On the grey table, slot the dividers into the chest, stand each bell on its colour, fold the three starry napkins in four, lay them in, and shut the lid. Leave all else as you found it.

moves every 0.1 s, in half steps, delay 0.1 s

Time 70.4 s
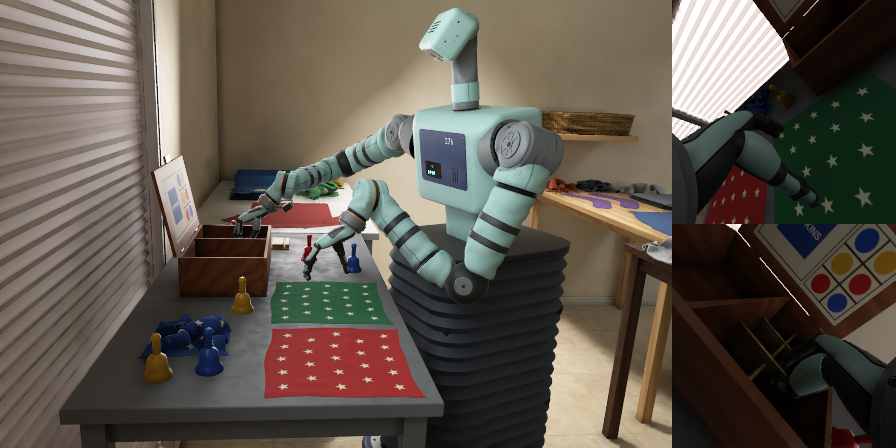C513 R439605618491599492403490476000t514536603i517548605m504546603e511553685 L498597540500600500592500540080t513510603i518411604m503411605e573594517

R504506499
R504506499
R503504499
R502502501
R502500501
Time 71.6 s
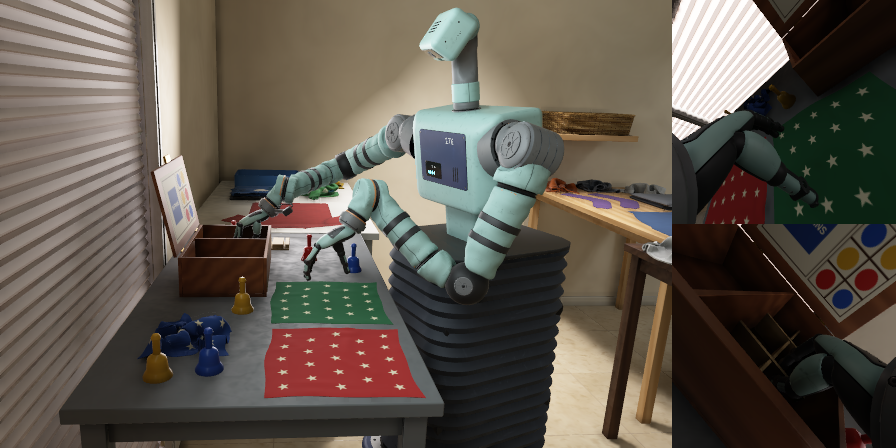C513 R440607618491599492403490476001t515534604i518549605m504547604e512554684 L498598540500600500592500540080t513510603i518411604m503411605e573594517

Rt500498500i500503500m500503500
Rt499492501i500505500m500506501
Rt499492501
Rt499493501
Rt499496500m500502501
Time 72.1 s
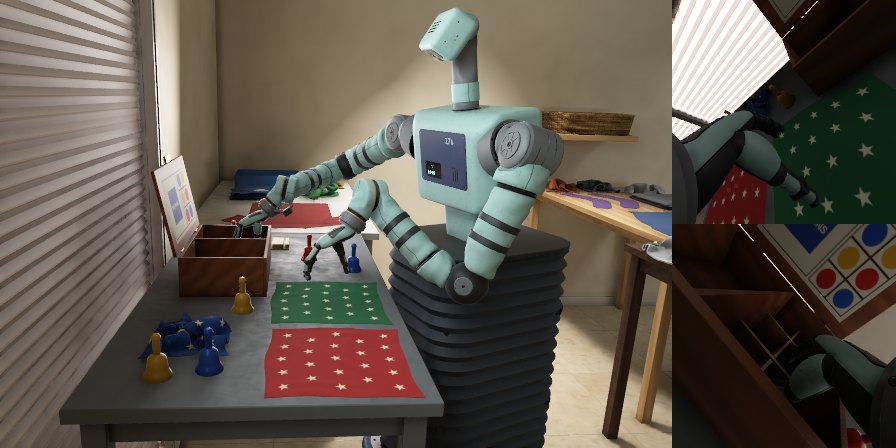C513 R440607617491599492403490476015t514527604i518555605m504553604e512554684 L498597540500600500592500540080t513510603i518411604m503411605e573594517

R502494501t499496500i500501500m500502501
R502480501t500493500i500505500m500506500
R501460498501500498500t500494500
R498438499t500496500
R497422501503502497500
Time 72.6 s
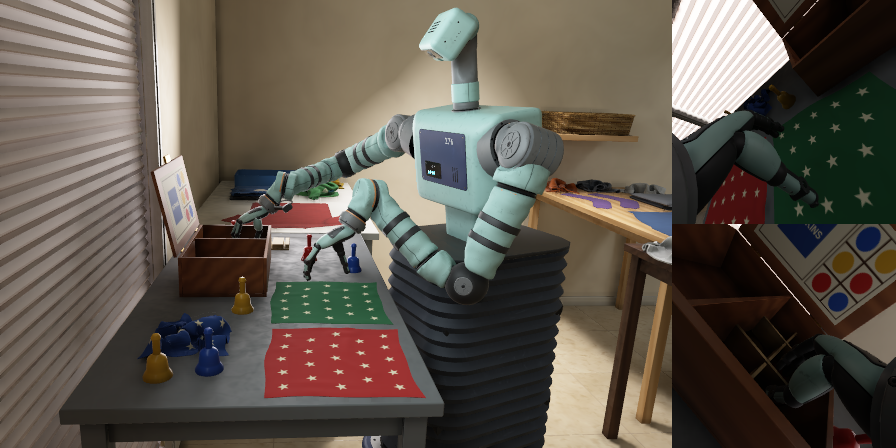C513 R439601618492599493403491476028t513519604i518560605m504559605e510549686 L498597540500600500591500540080t513510603i518411604m503411605e573594517

R495416511509504492500
R489420522510504488500
R480444544507502490500
R473470567506500494500
R471488579
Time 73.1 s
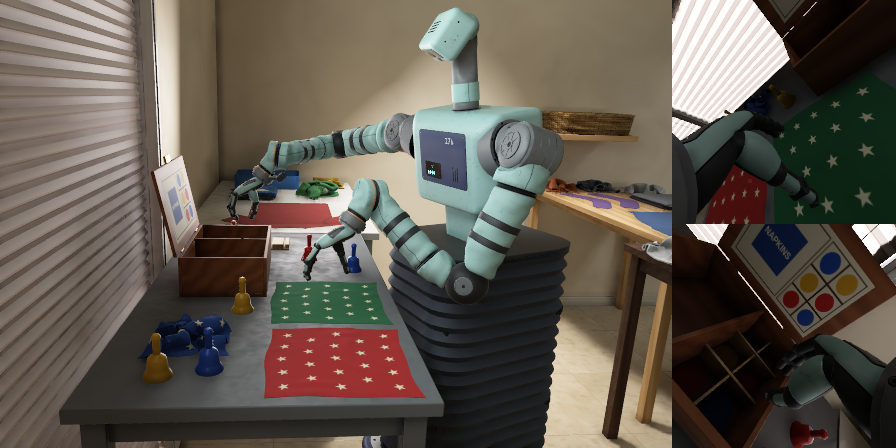C513 R436584624499600499402499478029t513519604i518560605m504560605e506536688 L498598540500600500592500540080t513510603i518411604m503411605e573594517

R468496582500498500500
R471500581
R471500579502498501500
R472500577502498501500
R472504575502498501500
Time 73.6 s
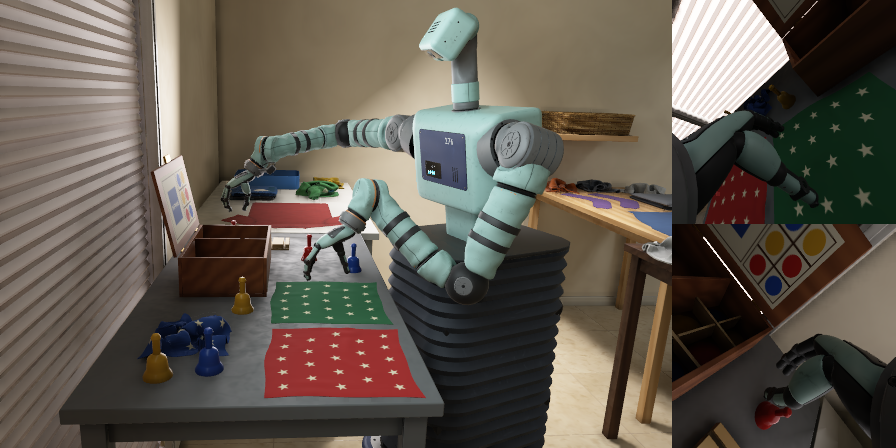C513 R426584648501600500403501476029t513519604i518560605m504560605e512527692 L498597540500600500592500540080t513510603i518411604m503411605e573594517

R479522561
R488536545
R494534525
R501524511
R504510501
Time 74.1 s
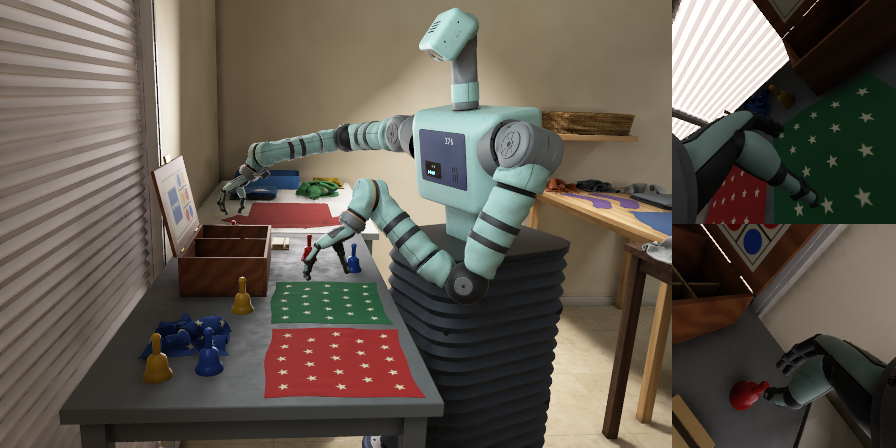C513 R422591661501600500403501475029t513519604i518560605m504560605e512532692 L498597540500600500592500540080t513510603i518411604m503411605e573594517

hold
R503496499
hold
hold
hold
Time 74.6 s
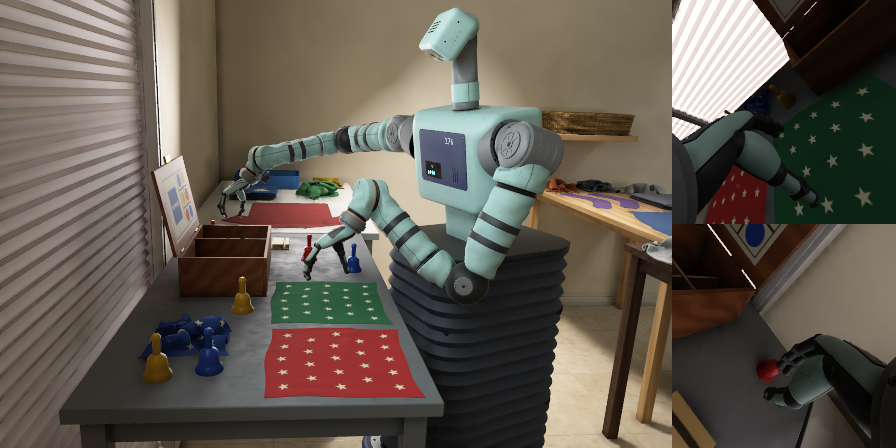C513 R422593662501600500403501475029t513519604i518560605m504560605e512534692 L498597540500600500591500540080t513510603i518411604m503411605e573594517

R501496498
R486494498499504502500
R468490496499510502500
R447490496500518500500
R432488496500522500500
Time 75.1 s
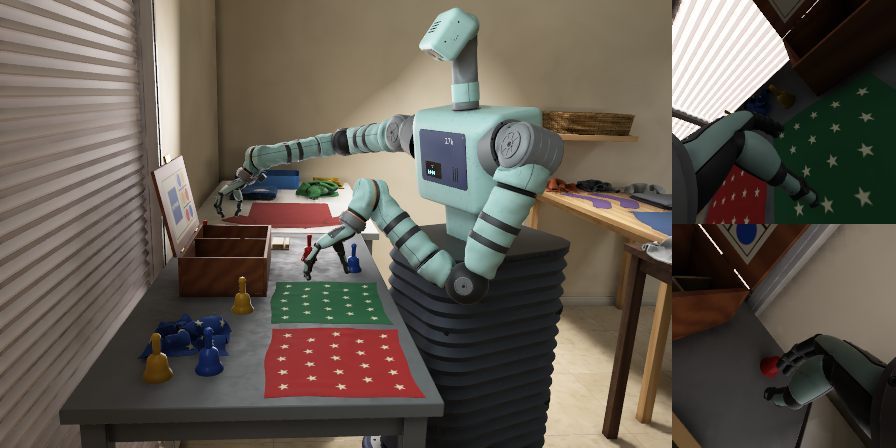C513 R418592661500600500402500479029t513519604i518560605m504560605e509536690 L498597540500600500591500540080t513510603i518411604m503411605e573594517

R432494496499518502500
R442500497501512503500
R459502496
R474504496
R488500498
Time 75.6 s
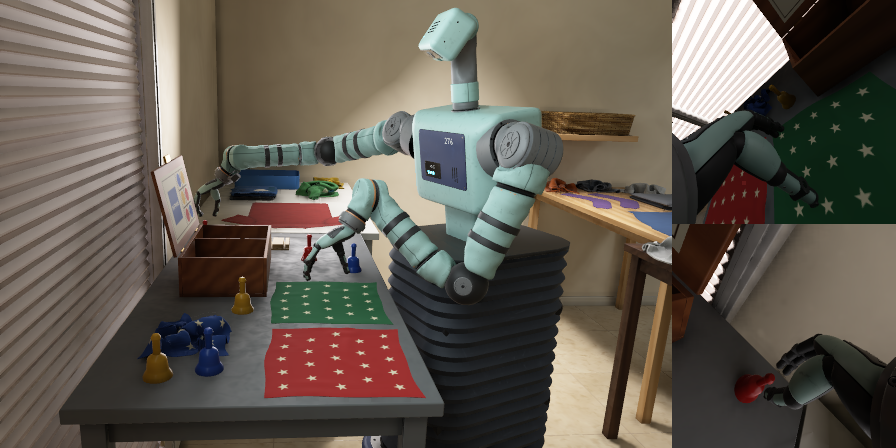C513 R401592660500600500400500492029t513519604i518560605m504560605e497542677 L498598540500600500592500540080t513510603i518411604m503411605e573594517

hold
hold
R504502499
R503508499
R503514499
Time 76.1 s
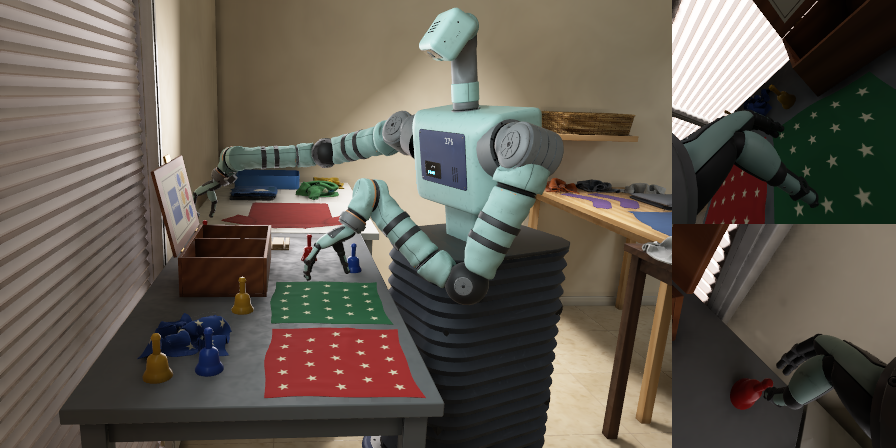C513 R399593660500600500400500492029t513519604i518560605m504560605e495543675 L498597540500600500591500540080t513510603i518411604m503411605e573594517

R504520499
R504522499
R504518499
R503510499
R503504499
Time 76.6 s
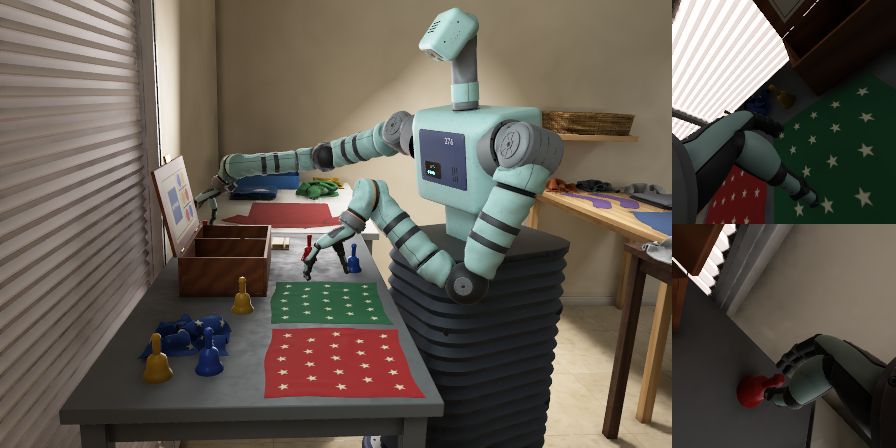C513 R399599660500600500400500492029t513519604i518560605m504560605e495546673 L498597540500600500591500540080t513510603i518411604m503411605e573594517

R503500499
hold
hold
Rt501507500i500496500m500496501
Rt500507500i501497501m499496501
Rt500508500i501497501
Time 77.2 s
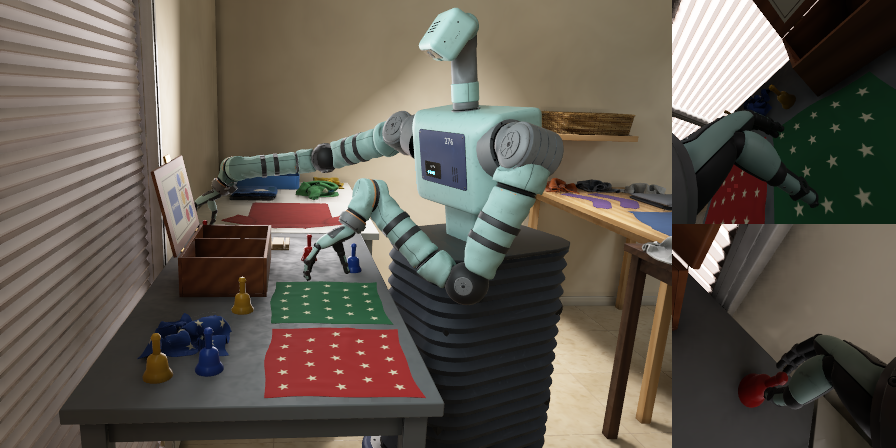C513 R399601660500600500400500492027t513520604i518560605m504559605e495547673 L498597540500600500592500540080t513510603i518411604m503411605e573594517

Rt501509499i501497500m500495500
Rt501509499i500495500m500495500
Rt501509498i500495499m500495499
Rt501509498i500495499m500494498
Rt501510497i499494499m500494498
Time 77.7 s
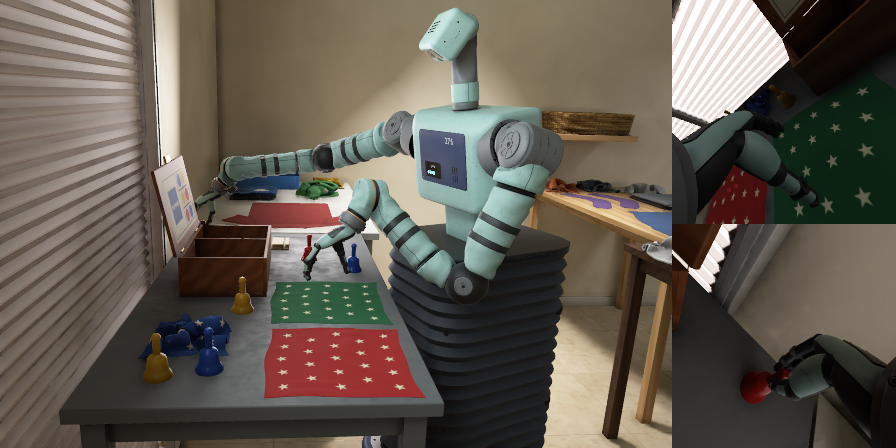C513 R399601660500600500400500492007t514533603i519553606m503552605e495547673 L498597540500600500592500540080t513510603i518411604m503411605e573594517

Rt501511496i499495499m501494498
Rt500512496m501494498
hold
hold
R504480499
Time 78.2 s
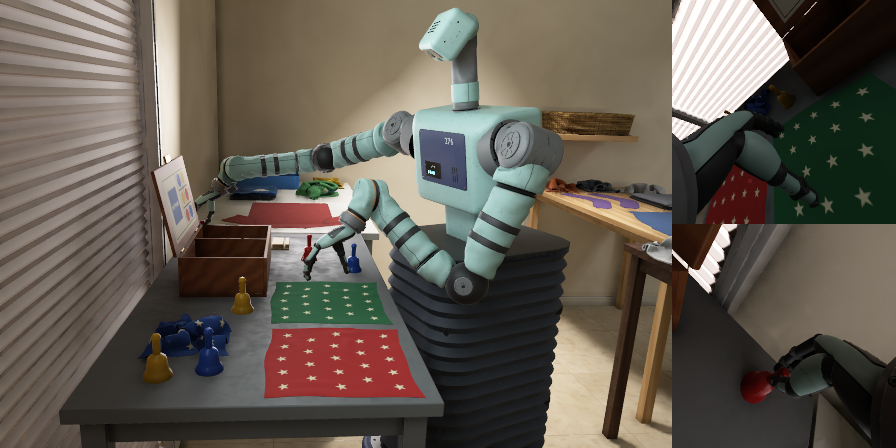C513 R399601660500600500400500492004t515535604i518554606m504550605e495547673 L498597540500600500591500540080t513510603i518411604m503411605e573594517

R505460497
R513442493500498500500
R523430486500492500500
R537428476500486500500
R547432469500484500500
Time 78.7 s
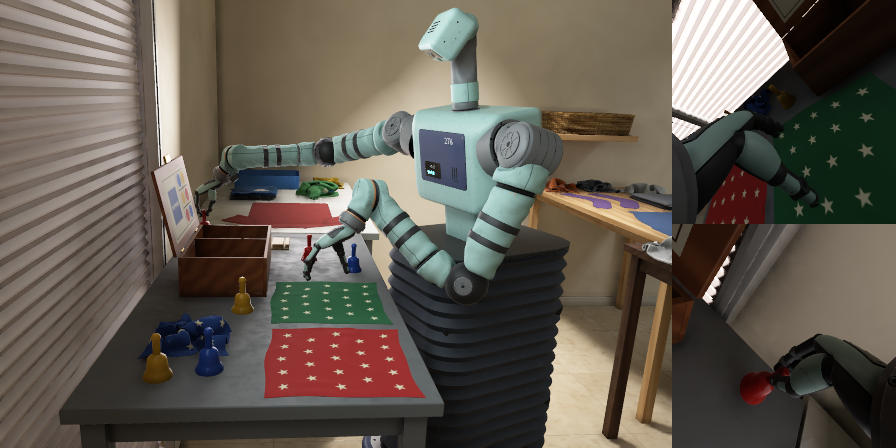C513 R401590659500600500401500490004t515535604i518554606m504550605e497541677 L498597540500600500592500540080t513510603i518411604m503411605e573594517

R553436464500482500500
R553440458501480498500
R552450447499478497500
R553466437498478499500
R549478429498476499500
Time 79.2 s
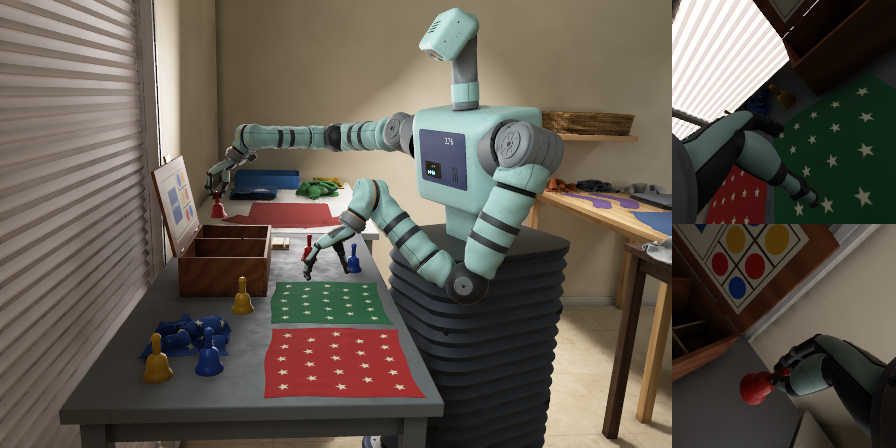C513 R416573646499600501405500470004t515535604i518554606m504550605e504529687 L498597540500600500591500540080t513510603i518411604m503411605e573594517

R548490427499476497500
R546496424499476497500
R544498426498476499500
R539498435500478500500
R531498447500482500500
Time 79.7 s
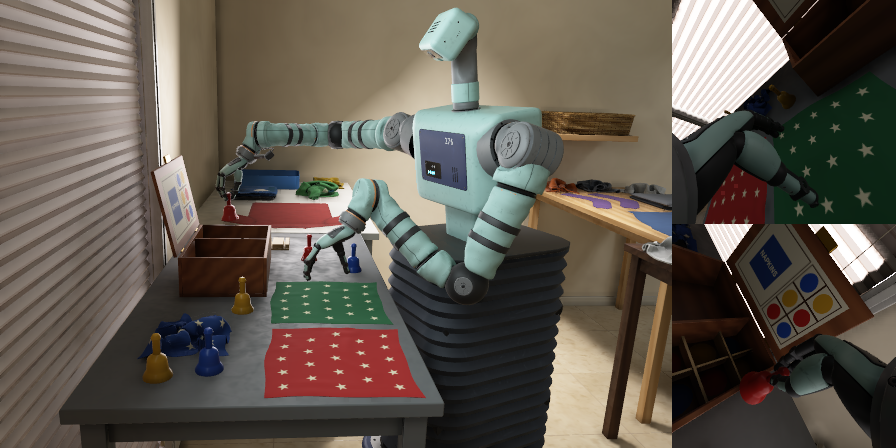C513 R428572626500600501414500450004t515535604i518554606m504550605e503530686 L498598540500600500591500540080t513510603i518411604m503411605e573594517

R521502465498490499500
R515506479498496499500
hold
R503498497
hold
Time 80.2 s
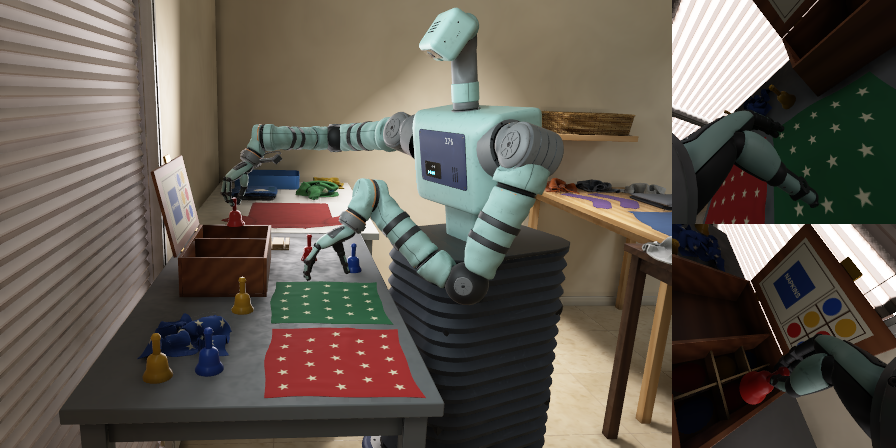C513 R432574619500600500417500444004t515535604i518554606m504550605e503532685 L498597540500600500592500540080t513510603i518411604m503411605e573594517

hold
hold
R502504501
R500514500
R500524500
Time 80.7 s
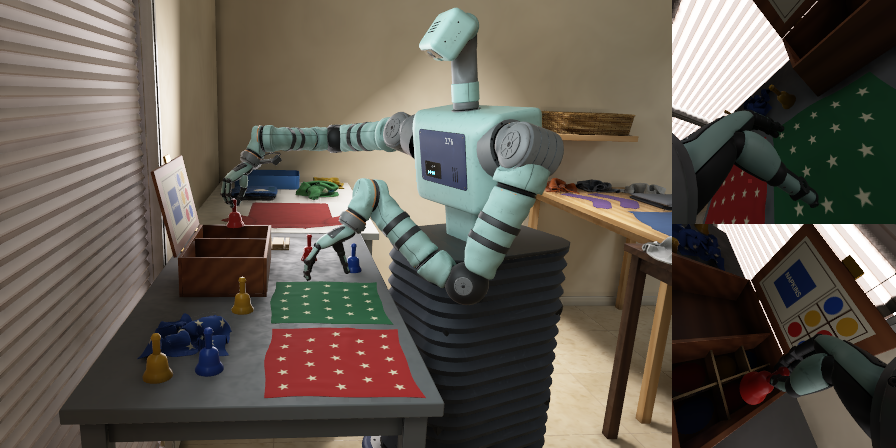C513 R432576619500600500417500444004t515535604i518554606m504550605e502533685 L498597540500600500591500540080t513510603i518411604m503411605e573594517

R500534500
R500538500
R501536498
R503538499
R504538499e504534493
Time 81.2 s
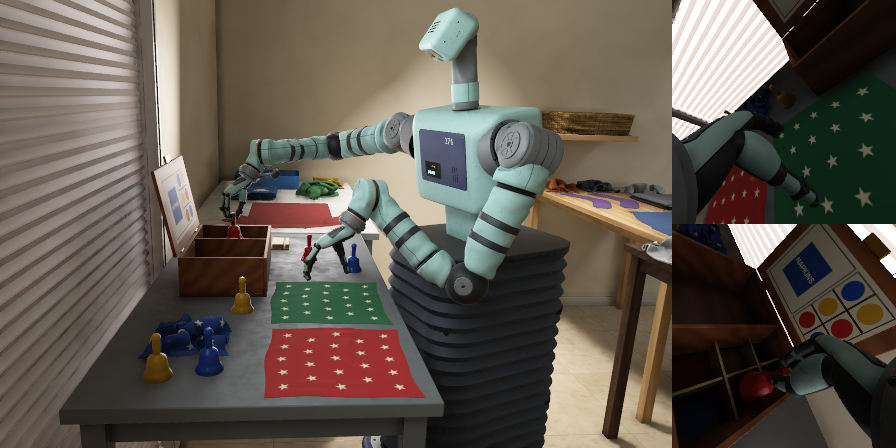C513 R431587619500600500417500444004t515535604i518554606m504550605e503540684 L498597540500600500592500540080t513510603i518411604m503411605e573594517

R504536501
R502534501
R503526499
R503516499
hold
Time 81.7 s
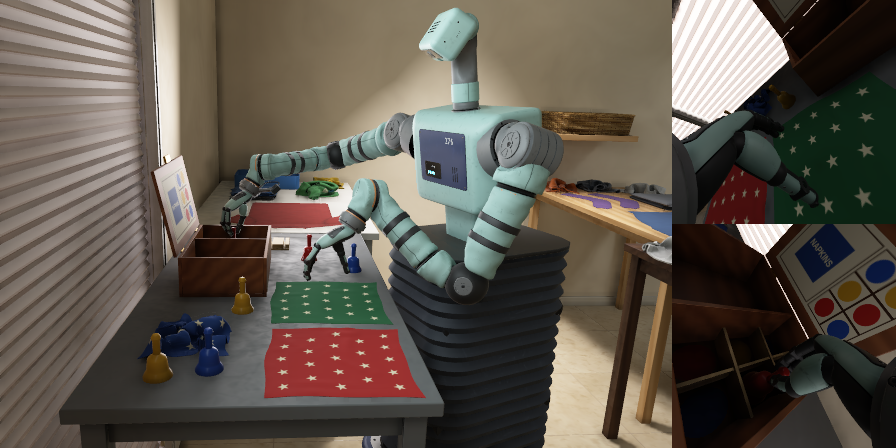C513 R431596619500600500417500444004t515535604i518554606m504550605e504545683 L498597540500600500592500540080t513510603i518411604m503411605e573594517

R503498499
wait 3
R503498499
R503502499
R503504499
R503504499
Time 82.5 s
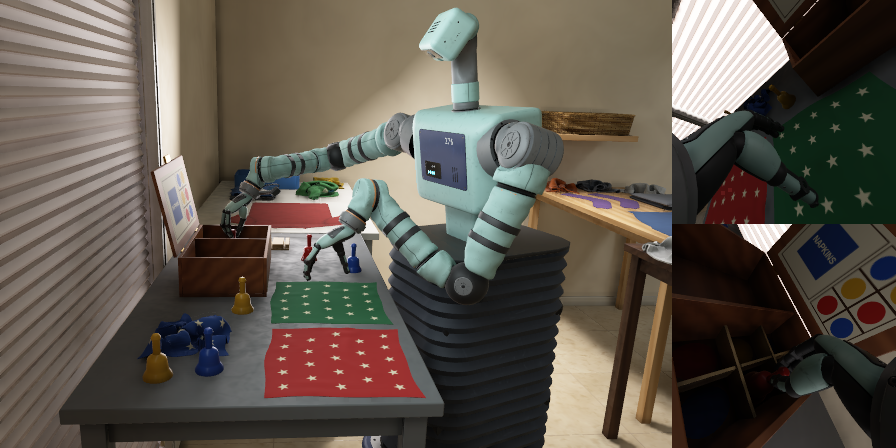C513 R431597619500600500417500444004t515535604i518554606m504550605e504547682 L498597540500600500592500540080t513510603i518411604m503411605e573594517

R503502499
R503502499
hold
R503500499
hold
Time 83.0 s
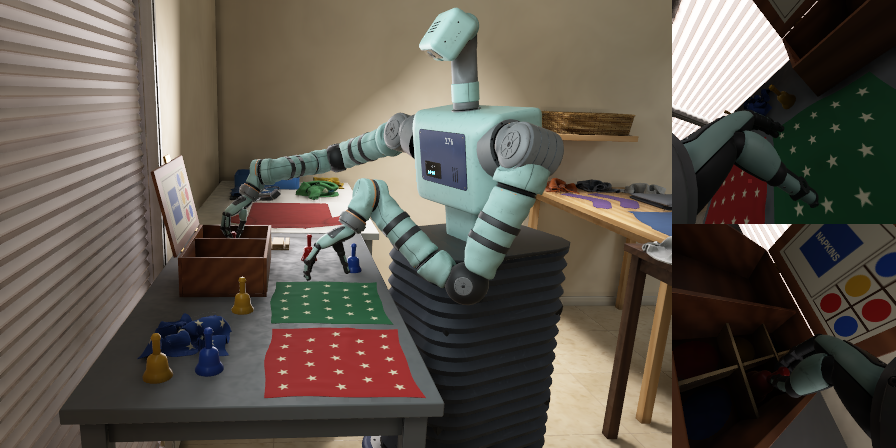C513 R431599619500600500417500444004t515535604i518554606m504550605e504547682 L498597540500600500592500540080t513510603i518411604m503411605e573594517

R503496499
hold
hold
hold
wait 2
Rt500508497i499496499m500496498
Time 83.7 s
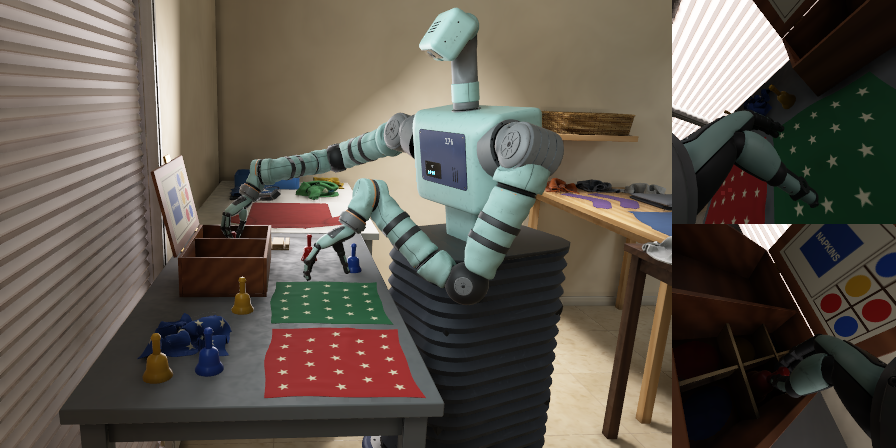C513 R431599619500600500417500444004t515535604i518554606m504550605e504548682 L498597540500600500592500540080t513510603i518411604m503411605e573594517

Rt500503499i500499499m500499499
Rt500499500i500501500m500501500
R502496501t500499500i500501500m500501500
Rt500498500i500502500m500502500
Rt500498500i500502500m500502500
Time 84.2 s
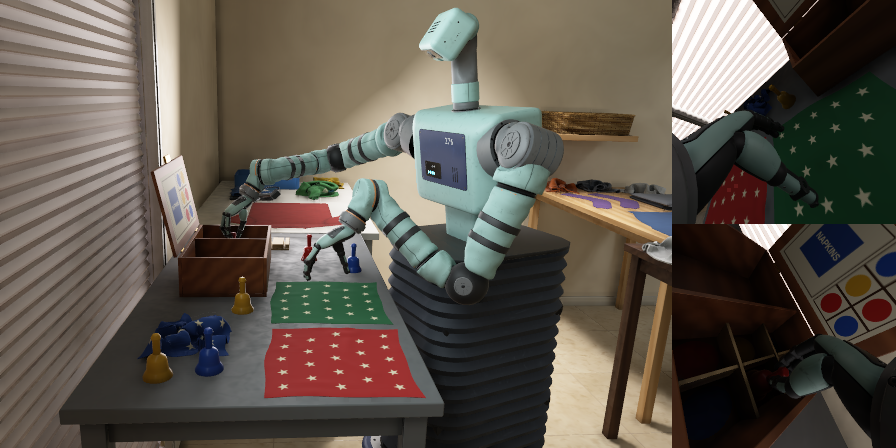C513 R431599619500600500417500444008t515533604i518556606m503551605e504547682 L498597540500600500591500540080t513510603i518411604m503411605e573594517

Rt499492500i500505500m500506500
Rt499487500i500507499m500510500
Rt498488500i499504499m500507500
Ri499501499
Rt499496501i499499500
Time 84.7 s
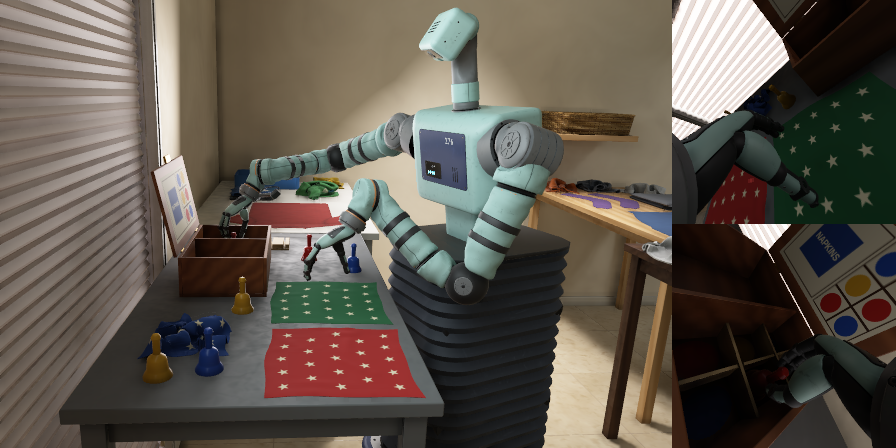C513 R431599619500600500417500444028t513520604i518562605m503561605e504547682 L498597540500600500591500540080t513510603i518411604m503411605e573594517

Ri500499500
Ri500499500
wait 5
R503478499
R503458497
R511438499
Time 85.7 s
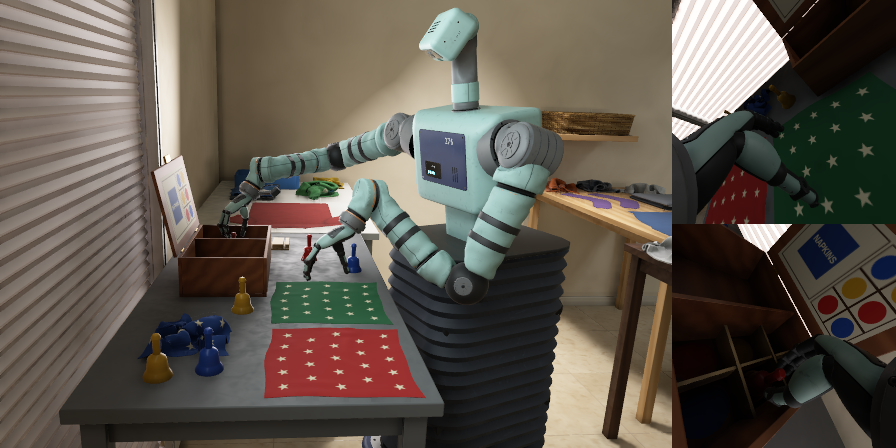C513 R431596619500600500417500444030t513518605i518561605m503561605e504546682 L498597540500600500591500540080t513510603i518411604m503411605e573594517

R522428503
R544440505500494500500
R562458509500488500500
R577478509500484500500
R586492508501478498500
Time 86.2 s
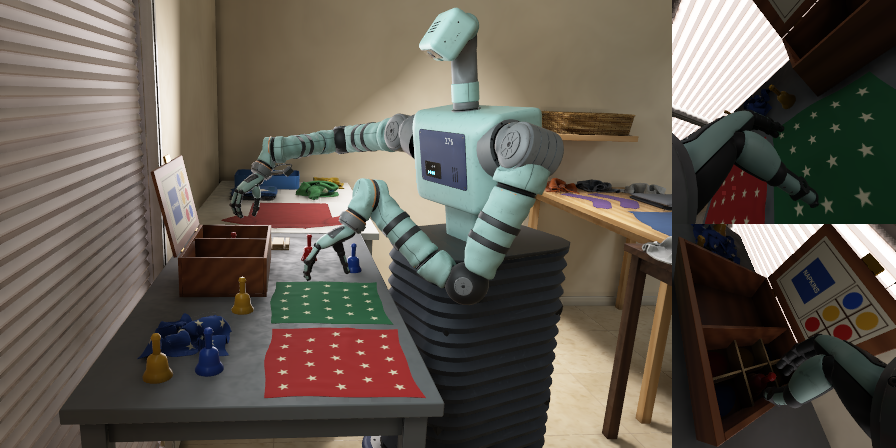C513 R442582621499600500421499439030t513518605i518561605m503561605e508533689 L498597540500600500592500540080t513510603i518411604m503411605e573594517

R589498509501476498500e545450531
R591498509501476498500e550456528 Le497500501
R594500508501476498500e554474527 Le497498501
R593500510498476499500
R585506510498478499500
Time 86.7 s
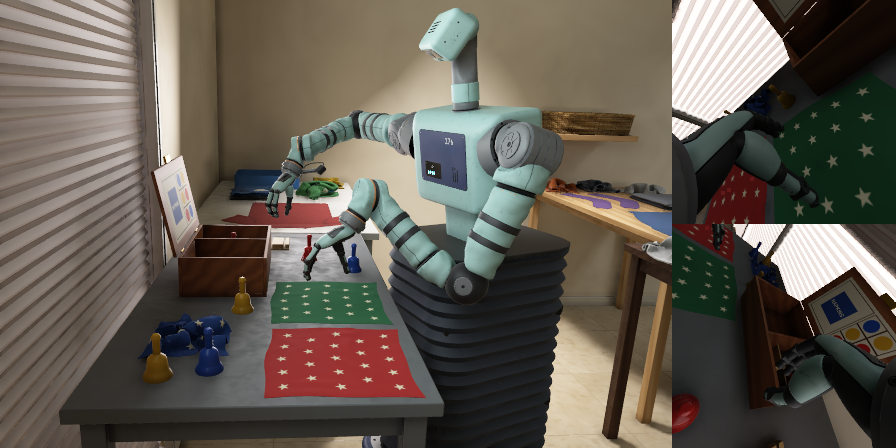C513 R469582623499600500438500422030t513518605i518561605m503561605e525522699 L498597540500600500591500540080t513510603i518411604m503411605e573594517

R574514510501480498500
R560530508501484498500
R546544506500490500500
R530538503500494500500
R520524502
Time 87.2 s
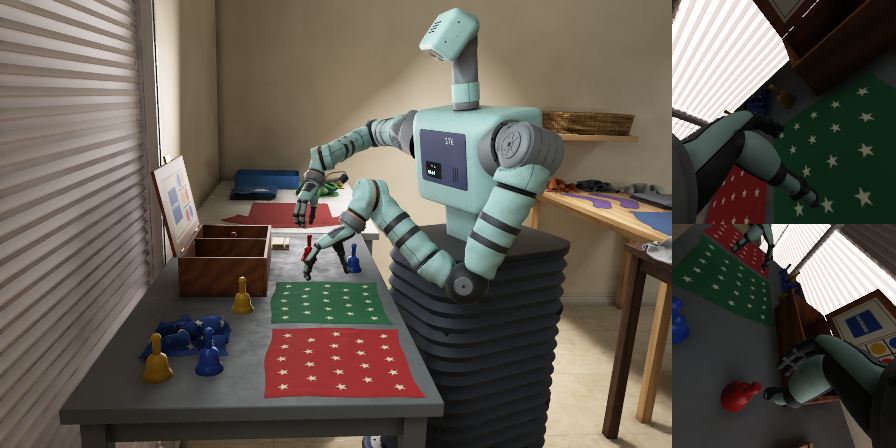C513 R483591625499600500448500414030t513518605i518561605m503561605e536529703 L498597540500600500591500540080t513510603i518411604m503411605e573594517

R510510501
R504500499
hold
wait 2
R502502501
R502510501
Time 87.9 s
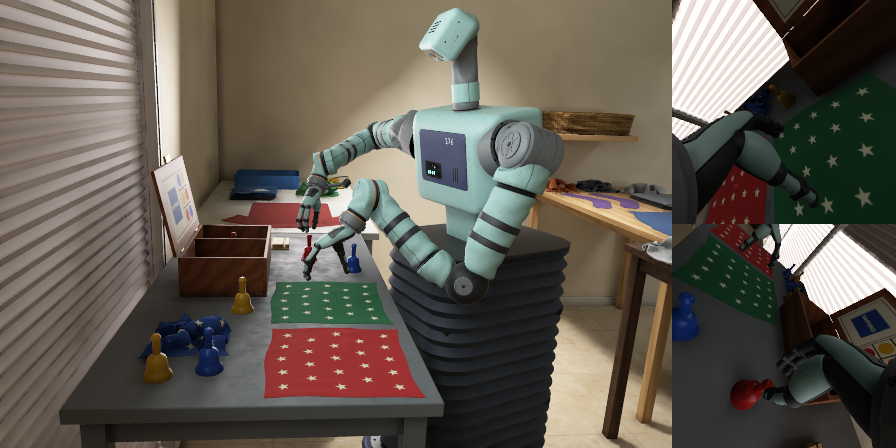C513 R484592626500600500449500414030t513518605i518561605m503561605e537530703 L498597540500600500592500540080t513510603i518411604m503411605e573594517

R503516499500498500500
R503522499
R502522501
R502520501
R503514499
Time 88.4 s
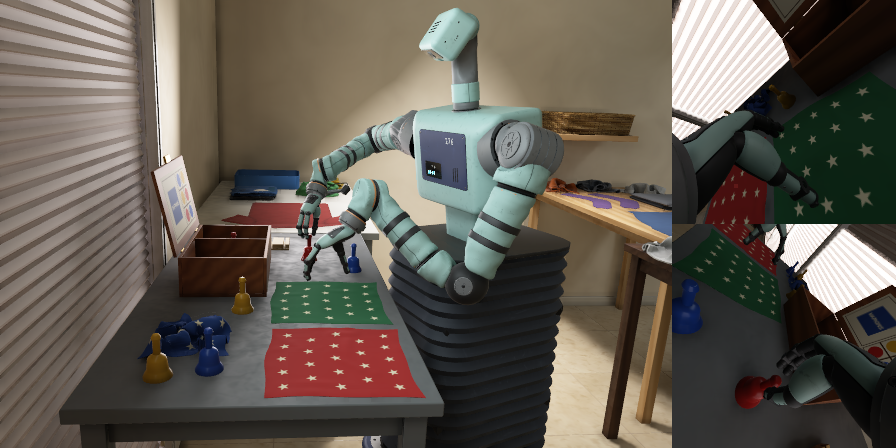C513 R484599626500600500449500414030t513518605i518561605m503561605e537534702 L498597540500600500592500540080t513510603i518411604m503411605e573594517

R503506499
hold
hold
R504498499
hold
Rt501508499i500496500m500496500
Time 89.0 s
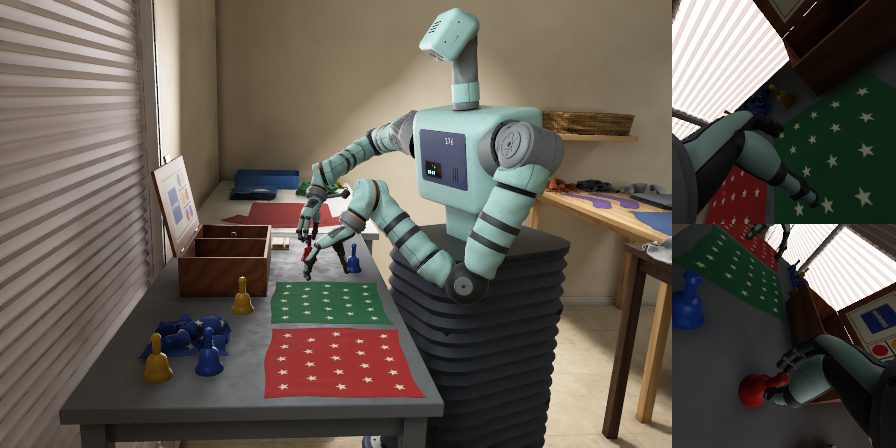C513 R484601626500600500449500414030t513518605i518561605m503561605e537536702 L498597540500600500591500540080t513510603i518411604m503411605e573594517

Rt500507500i501495500m500494499
Rt500507500i501495500m500494499
Rt500507500i501494499m500494498
Rt501508499i500494499m500494498
Rt501508499i500494499m500494498
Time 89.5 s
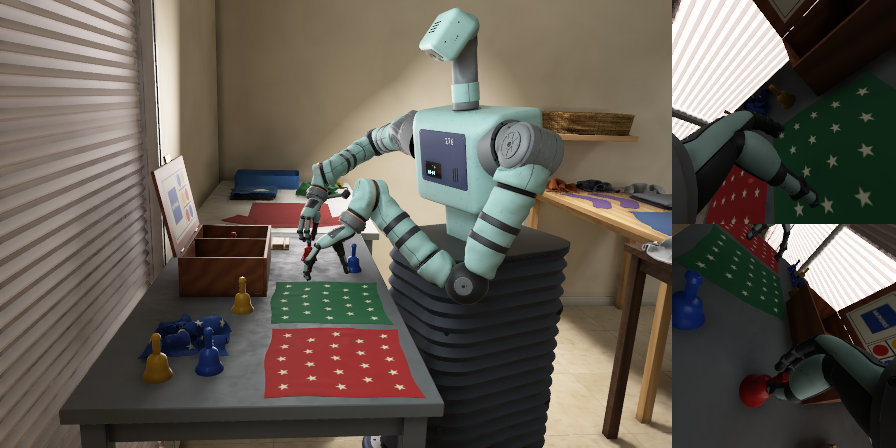C513 R484601626500600500449500414013t513528605i519554605m503553604e537536702 L498597540500600500591500540080t513510603i518411604m503411605e573594517

Rt501507499i499495499m500495499
Rt501509498i499494499m501495499
Rt500511497i499494498
Rt499511496i500493497
Rt498512496
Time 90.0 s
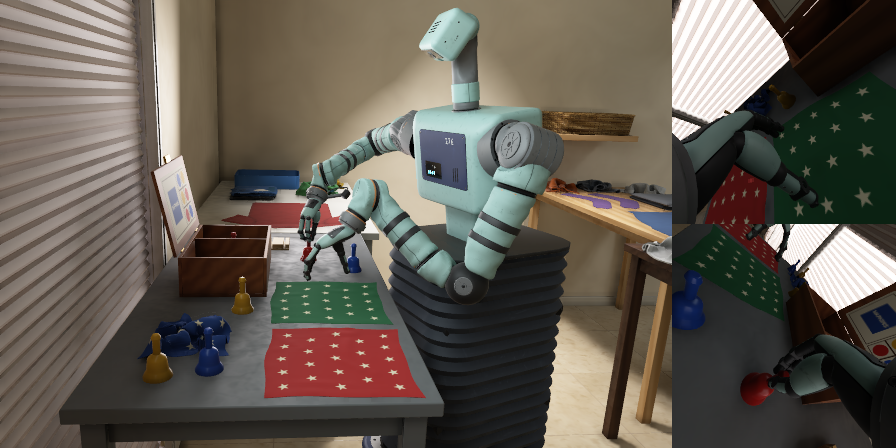C513 R484601626500600500449500414005t515532605i518549604m504550604e537536702 L498597540500600500592500540080t513510603i518411604m503411605e573594517

Rm500495498
Ri499495499
R502494501
R502480501
R501462498
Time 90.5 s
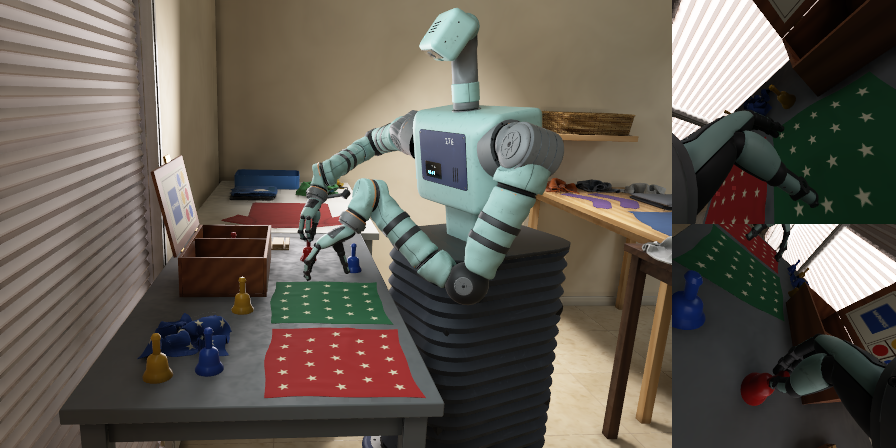C513 R484600626500600500449500414004t513533605i519548604m503550604e537535702 L498597540500600500591500540080t513510603i518411604m503411605e573594517

R495446494502504501500
R490436493500512500500
R478434489500520500500
R469434486500528500500
R462434482500532500500
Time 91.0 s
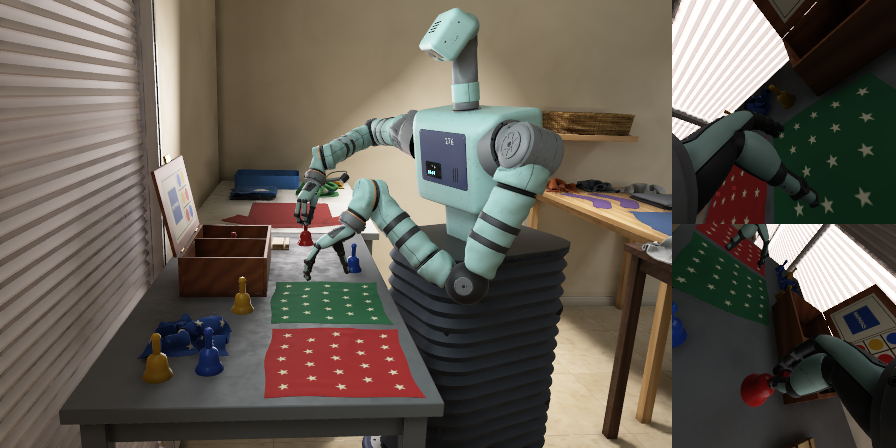C513 R481587625500600500442500419004t513533605i518548604m503550604e534526703 L498597540500600500591500540080t513510603i518411604m503411605e573594517

R459438477500532500500
R460452475500532500500
R463468476500534500500e446450471
R471480478501534503500e450438466
R476486482501534503500e453392448
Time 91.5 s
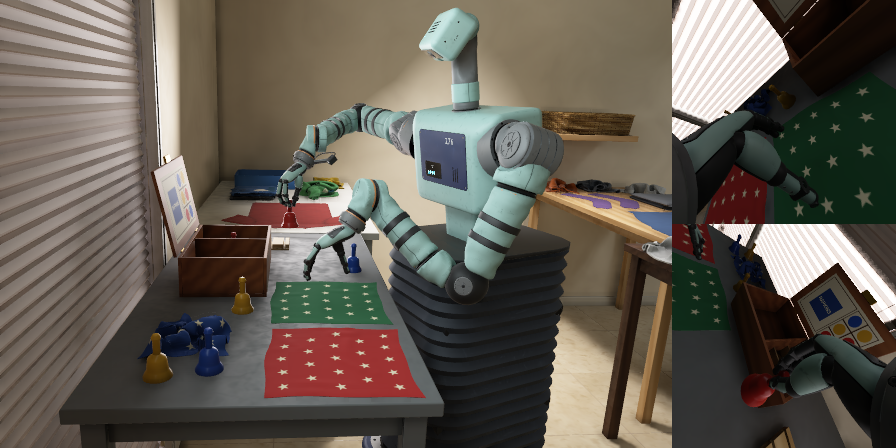C513 R470573619501600501420501441004t513533605i518548604m503550604e521514697 L498597540500600500591500540080t513510603i518411604m503411605e573594517

R476490484499534502500e455354417
R477492480499532502500e457372403
R475496478500532500500
R474498475498532499500
R472498477497532501500
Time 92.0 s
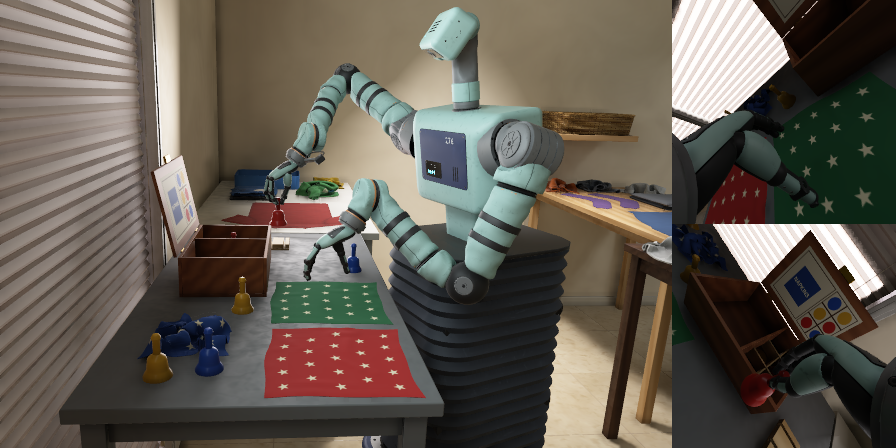C513 R462572614500600501405501469004t513533605i518548604m503550604e509484676 L498597540500600500592500540080t513510603i518411604m503411605e573593517

R472496477499532502500e470482436
R472496477500534500500e470494442
R472496477500534500500e472500449
R474496477499532502500e473504452
R477498480499530502500e476508457
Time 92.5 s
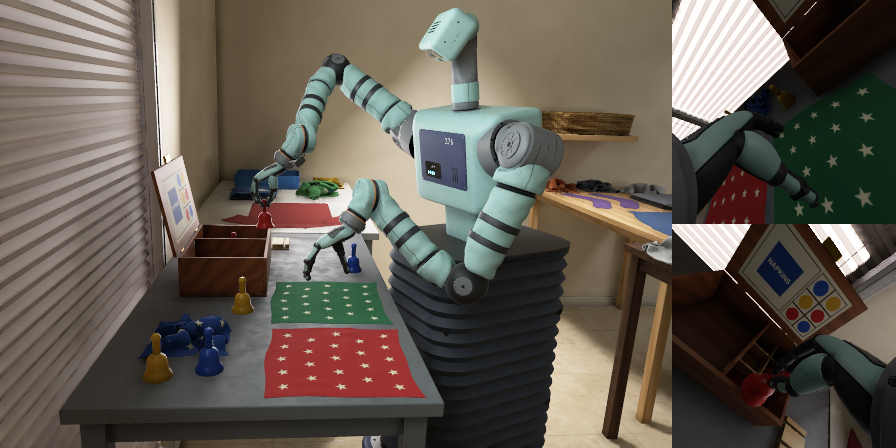C513 R453572607501600501400501500004t513533605i518548604m503550604e500479659 L498597540500600500591500540080t513510603i518411604m503411605e573594517

R482500484499528502500e478510462
R487504488500524500500e479520475
R494504494500518500500e485518489
R501502498501512503500e489516495
R503500499
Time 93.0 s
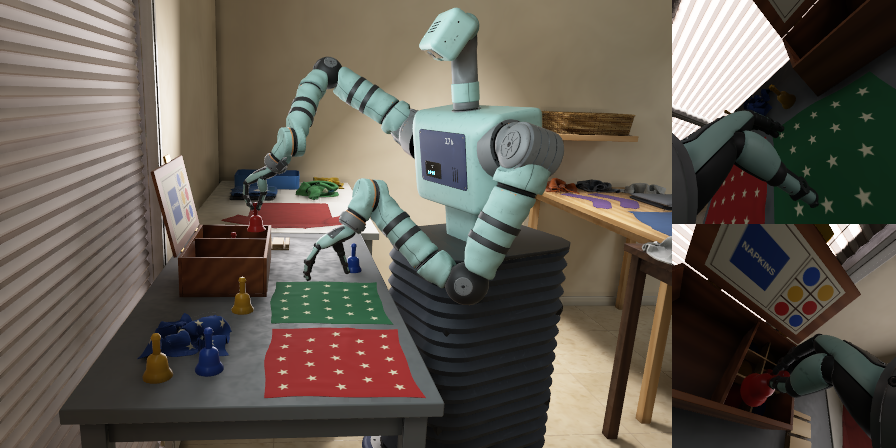C513 R448573603501600500403501525004t513533605i518548604m503550604e495483651 L498598540500600500591500540080t513510603i518411604m503411605e573594517

hold
hold
hold
hold
R501494503
R498486512
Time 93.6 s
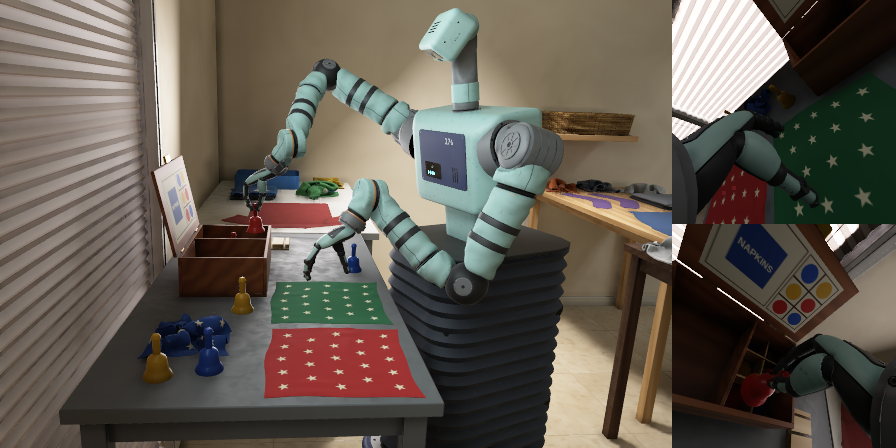C513 R448574603500600501404500527004t513533605i518548604m503550604e494484651 L498597540500600500591500540080t513510603i518411604m503411605e573594517

R491474531500502500500
R483462553500506500500
R478450577500506500500e535492563
R481442595500506500500e547496577
R488444605500508500500e552512587
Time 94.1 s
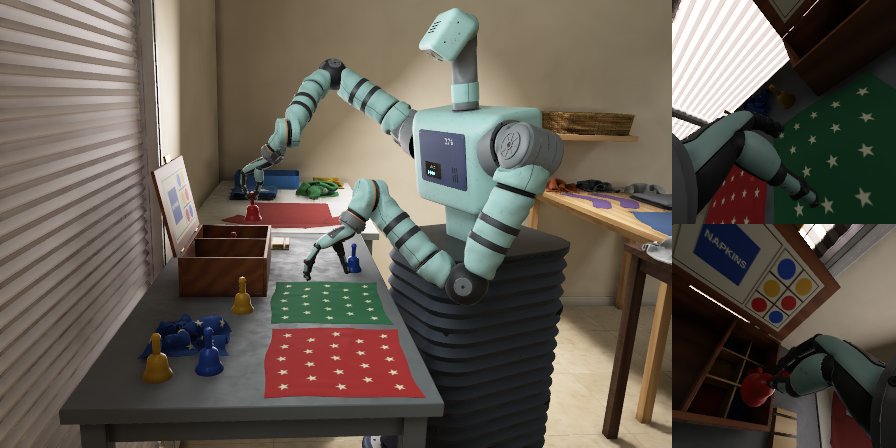C513 R443565618500600500405500530004t513533605i518548604m503550604e503483667 L498597540500600500592500540080t513510603i518411604m503411605e573594517

R497452604502510501500e552530589
R502462595502508501500e549548584
R506476581502506501500
R508492563e527602567
R509510538502496501500e516610549
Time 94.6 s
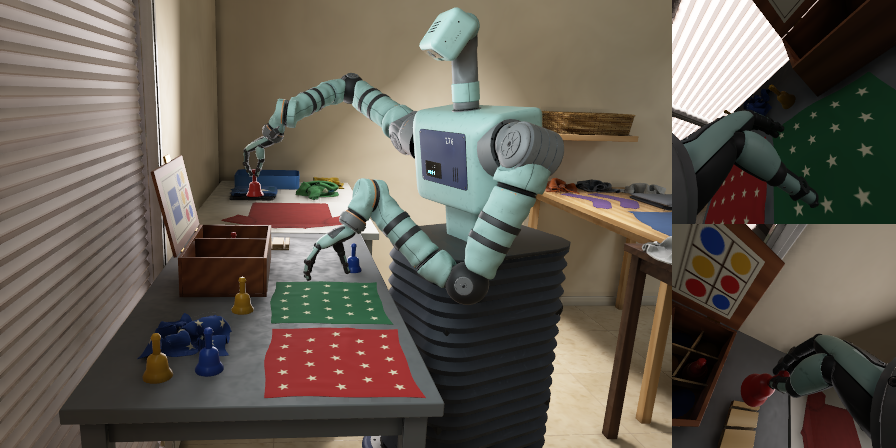C513 R443555644500600499407500536004t513533605i518548604m503550604e516502691 L498597540500600500592500540080t513510603i518411604m503411605e573594517

R510534501502486501500e503582524
R510540468502480501500e486568504
R508534442502476501500e471580491 Le496498499
R505526424500472500500e462590480
R504520413500468500500e456586467
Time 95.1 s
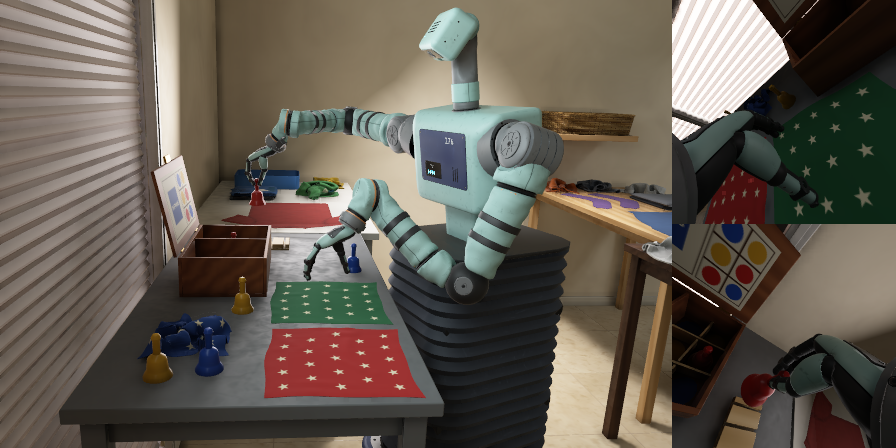C513 R444564640500600500403500523004t513533605i518548604m503550604e513520693 L498597540500600500592500540080t513510603i518411604m503411605e573594516

R506514412500468500500e457576462
R509506417500472500500e462562461
R508498433498478499500e471546466
R508496454497484501500
R507496479
